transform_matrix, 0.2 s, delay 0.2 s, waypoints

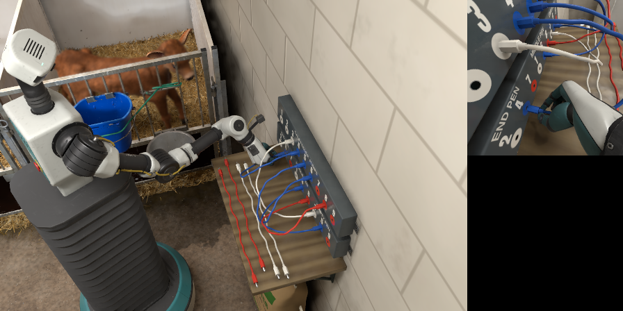R 650 -307 76, 72 -7 -69, -40 -85 -34, 0, tips 15 36 124, 16 56 125, 6 44 74, -10 40 65, -22 39 59. Base. Camera -161 -1123 1350, 40 54 -74, 76 -64 -5
matrix: 0.562 -0.401 0.724 0.650 -0.521 -0.851 -0.067 -0.307 0.643 -0.340 -0.687 0.076; gripper: 0.000; thumb: 0.015 0.036 0.124; index: 0.016 0.056 0.125; middle: 0.006 0.044 0.074; ring: -0.010 0.040 0.065; little: -0.022 0.039 0.059
base: 0.000 0.000 0.000

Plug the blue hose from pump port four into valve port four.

matrix: 0.567 -0.400 0.720 0.659 -0.524 -0.850 -0.058 -0.309 0.635 -0.344 -0.691 0.082; thumb: 0.017 0.060 0.115; index: 0.021 0.032 0.114; middle: 0.006 0.044 0.069; ring: -0.010 0.040 0.061; little: -0.020 0.039 0.054
